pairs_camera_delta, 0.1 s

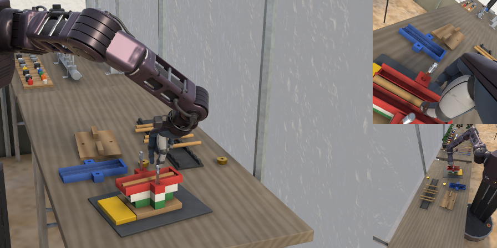R -74 91 1349, -19 95 27, -48 -32 82, 11, tips 13 23 104, 12 56 105, 6 37 61, -8 34 55, -18 33 48. Base. Camera 676, 2 -94 -35

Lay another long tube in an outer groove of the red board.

position x=+2 y=-40 z=+6 rotation rx=-0.3 ry=+0.3 rz=+0.6 grip=-5 thumb thumb_x=+0 thumb_y=+6 thumb_z=-1 index index_x=+1 index_y=-5 index_z=-1 middle middle_x=+0 middle_y=+0 middle_z=+1 ring ring_x=+0 ring_y=+0 ring_z=-1 little little_x=+0 little_y=+0 little_z=+1 | base forward=+0 left=+0 turn_left=+0.0
